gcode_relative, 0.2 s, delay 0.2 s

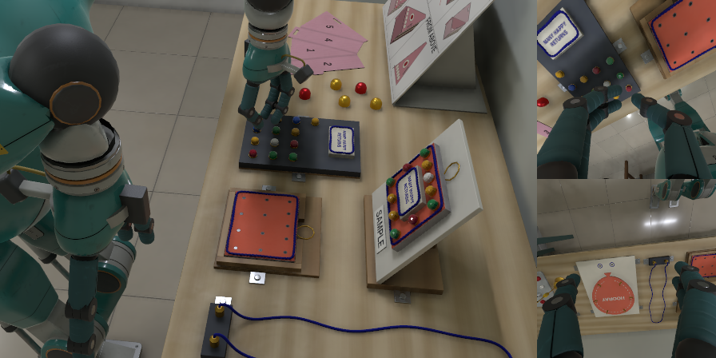R 359 -415 264, 0 0 -100, 0 100 0, 126, tips 0 -75 146, 12 74 147, -12 74 147. L 432 80 108, 0 0 -100, -53 -85 0, 12, tips 0 15 145, 12 -14 146, -12 -14 146. Base. Camera 544 -755 744, -9 73 -68, 99 15 3

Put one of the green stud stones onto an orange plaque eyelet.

T2 G91 G1 X0.3 Y0.7 Z-9.8 A-0.2 B0.0 C-2.6 S16.5
